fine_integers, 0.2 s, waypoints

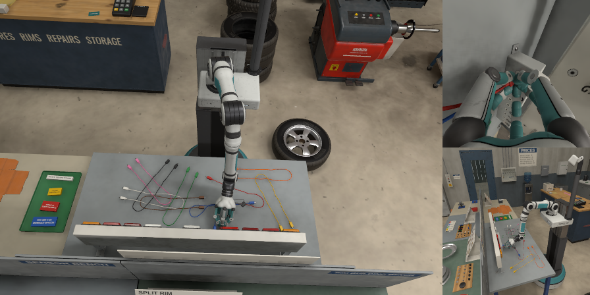R 709 49 904, 85 -12 -52, 34 -64 69, 5, tips 0 -16 146, 6 -6 142, 5 4 141, -5 8 142, -15 3 144. Base. Camera 1206 5 2393, -55 1 -84, -3 100 4
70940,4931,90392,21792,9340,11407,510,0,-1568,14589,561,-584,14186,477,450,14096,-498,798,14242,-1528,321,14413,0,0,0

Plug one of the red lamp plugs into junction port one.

71406,4847,90383,21794,9344,11402,0,0,273,13452,-930,312,13039,-470,-703,13040,508,-707,13012,807,35,12984,37,-60,-7
